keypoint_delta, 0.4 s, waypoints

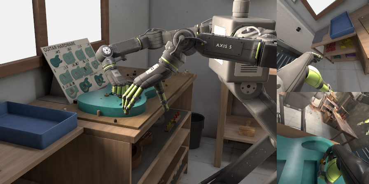R -75 444 1346, 0 100 1, 65 1 -76, 7, tips 18 31 106, 18 62 108, 7 44 68, -10 40 61, -21 39 55. L 28 311 861, 0 100 0, 99 0 14, 96, tips 15 12 123, 21 -106 124, 4 -106 125, -13 -107 122, -28 -104 102. Base. Camera 496, 0 29 96, 100 -1 0

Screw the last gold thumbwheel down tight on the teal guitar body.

R499500503520501496481500498t500504498i501495497m500500495r500501496l500501497 L500500500 B500500500
